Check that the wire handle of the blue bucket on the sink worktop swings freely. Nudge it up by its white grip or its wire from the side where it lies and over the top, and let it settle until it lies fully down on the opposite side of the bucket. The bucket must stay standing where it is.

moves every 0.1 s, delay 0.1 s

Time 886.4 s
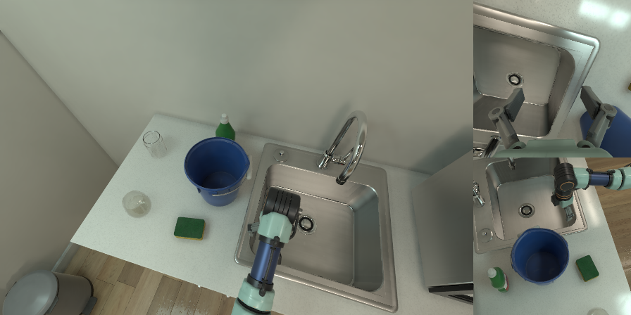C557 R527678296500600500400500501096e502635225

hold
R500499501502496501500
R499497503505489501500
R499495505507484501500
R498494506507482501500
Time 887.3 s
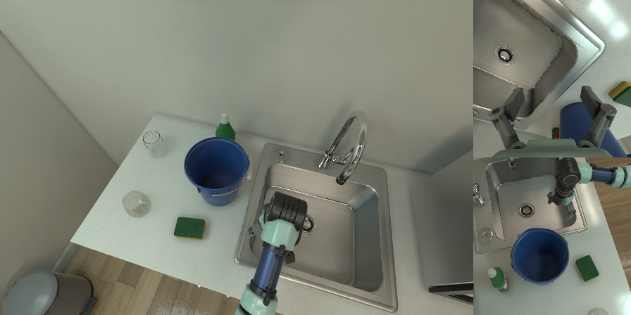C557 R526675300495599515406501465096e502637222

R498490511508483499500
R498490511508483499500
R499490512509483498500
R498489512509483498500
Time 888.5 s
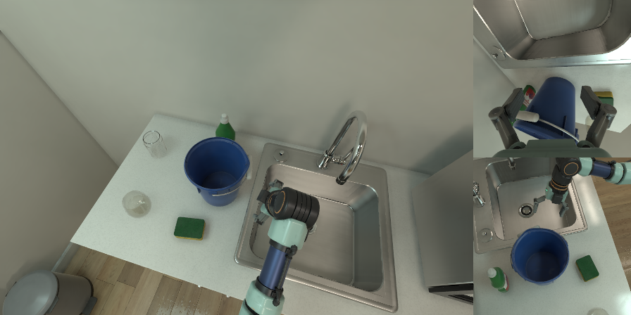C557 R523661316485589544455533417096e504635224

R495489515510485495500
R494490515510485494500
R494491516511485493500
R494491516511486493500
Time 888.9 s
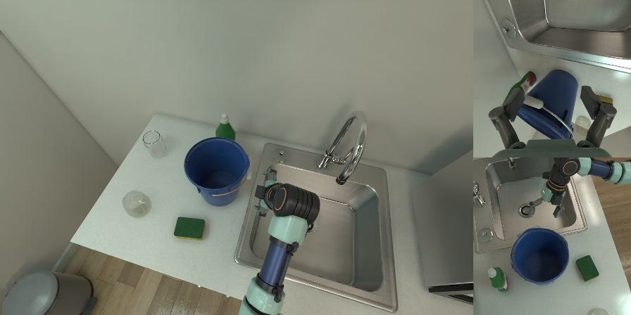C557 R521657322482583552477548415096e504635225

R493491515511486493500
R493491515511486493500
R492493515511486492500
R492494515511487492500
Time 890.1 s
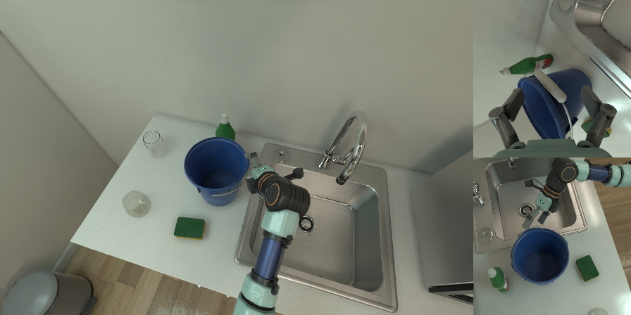C557 R514651336476569569524573436096e503634227

R496504502506503503500
R493507504511504504500
R492505508512503504500
R493501513510502503500
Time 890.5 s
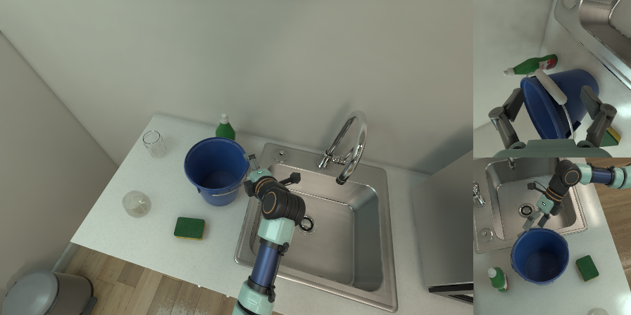C557 R512653337476561576518580442096e502636224

R495494512506501502500
R496487508503500500500
R496478503502497495500
R494470500503494489500
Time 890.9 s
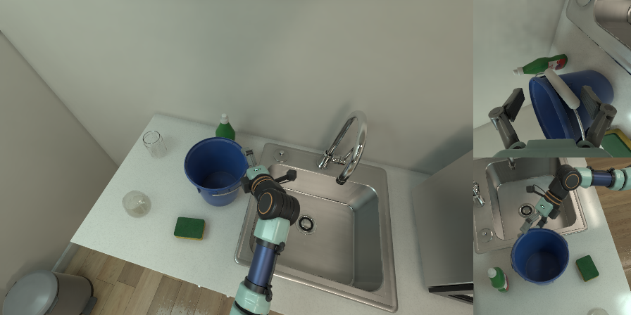C557 R510650341475554580517584448096e501636223

R491467498504492486500
R488468498504491486500
R485470498504492486500
R481471498504492486500
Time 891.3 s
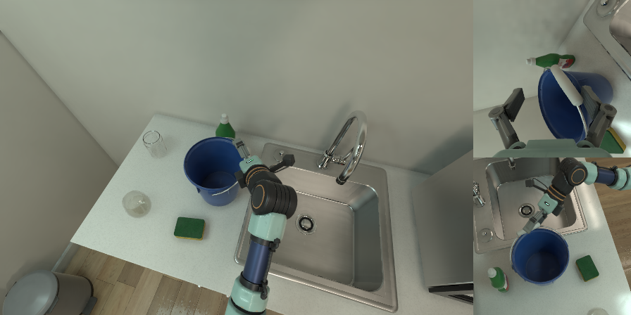C557 R505635340477555581541580457096e499635226

R476473498503492486500
R474476499503492486500
R471478499504491486500
R469482498504491487500
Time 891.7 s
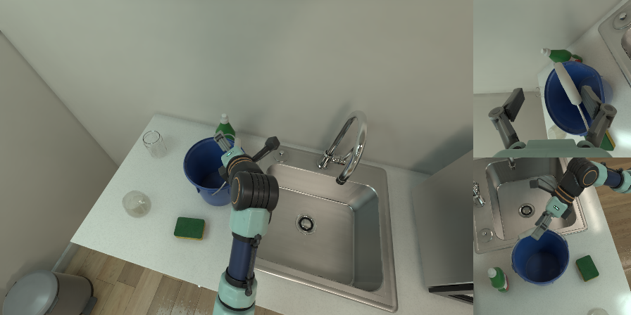C557 R494625339479555581562572467096e495634229

R466486498504492487500
R464490498504492486500
R463495499504492486500
R463499499503492486500
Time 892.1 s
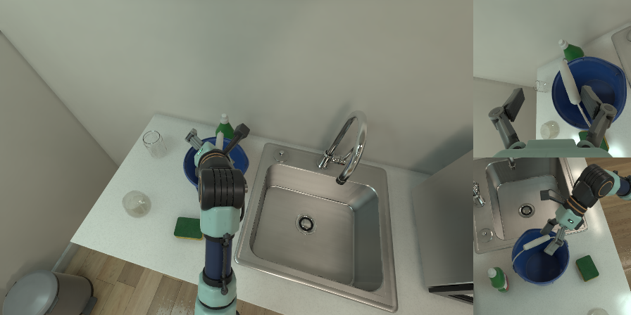C557 R482620338481555581576561478096e491634230

R463505499503492487500
R464509499504492488500
R467512499502495492500
R474511500501498497500
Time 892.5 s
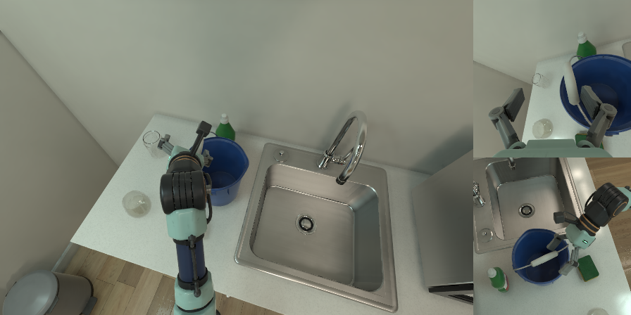C557 R465623338482554582589545490096e483635228

R485507500
hold
R499500500
hold
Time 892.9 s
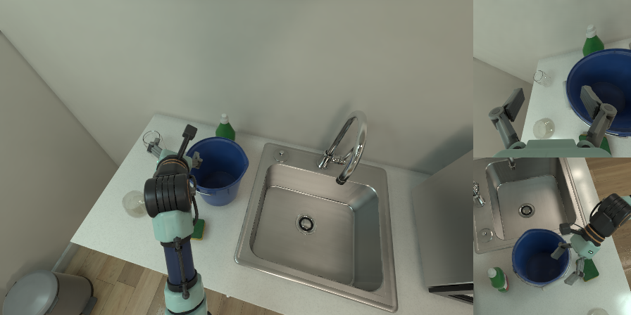C557 R461625338482554582589545490096e481635227

R500498498
R503488488
R506479475
R509477462
R511481454
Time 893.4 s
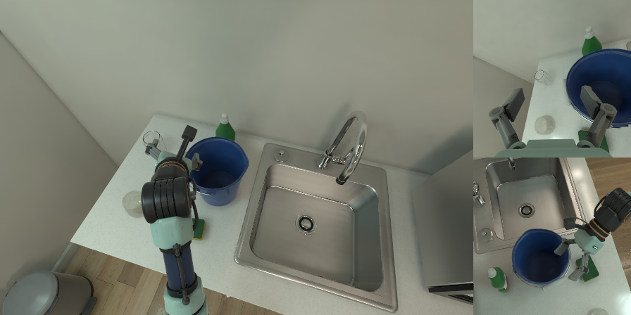C557 R462620333482554582589545490096e482636225

R512490450
R512496449
R511499451
R510500458
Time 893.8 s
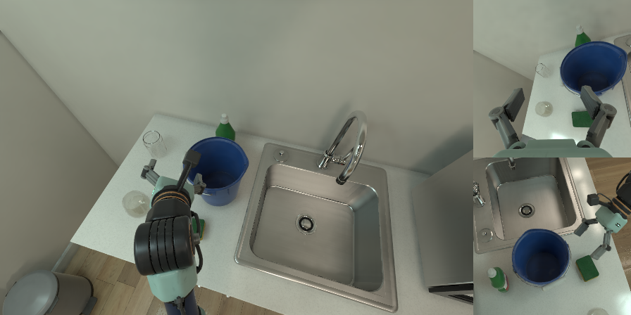C557 R467615310481554582589545490096e484642211

R506500475
hold
R500500500
hold
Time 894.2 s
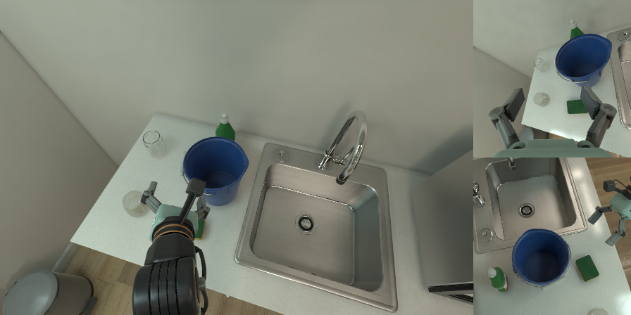C557 R469615301481554582589545490096e485643206

hold
hold
hold
hold
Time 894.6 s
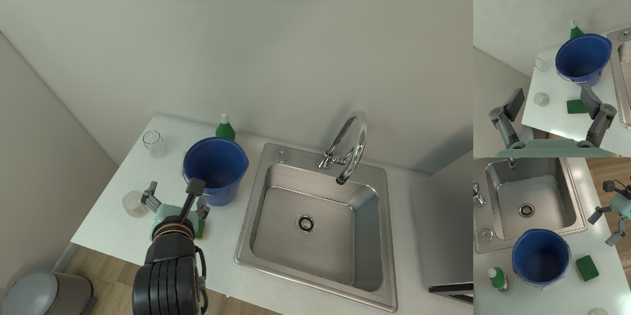C557 R469615301482554582589545490096e485643206

hold
hold
hold
